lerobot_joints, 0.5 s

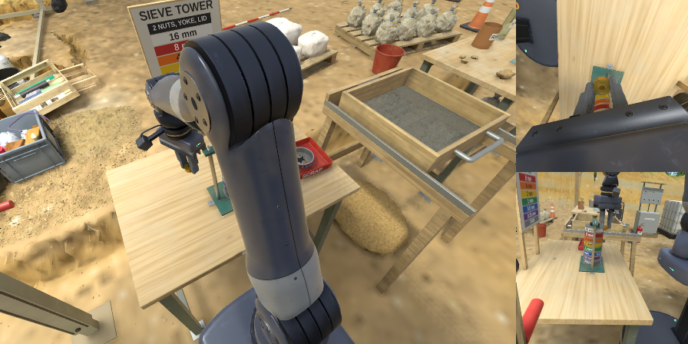R joints -2 28 85 0 67 -114, 500 19 266, 0 0 -100, 89 45 -1, 27. Torso joints 516. Base. Camera 7 112 779, 55 -35 -76, -54 -84 0
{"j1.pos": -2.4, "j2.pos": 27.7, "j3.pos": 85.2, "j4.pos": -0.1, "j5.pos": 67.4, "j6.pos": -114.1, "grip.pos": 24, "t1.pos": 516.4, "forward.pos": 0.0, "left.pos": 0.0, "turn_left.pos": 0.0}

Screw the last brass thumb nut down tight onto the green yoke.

{"j1.pos": 4.9, "j2.pos": 29.9, "j3.pos": 75.1, "j4.pos": -0.2, "j5.pos": 75.2, "j6.pos": -156.5, "grip.pos": 0, "t1.pos": 516.4, "forward.pos": 0.0, "left.pos": 0.0, "turn_left.pos": 0.0}
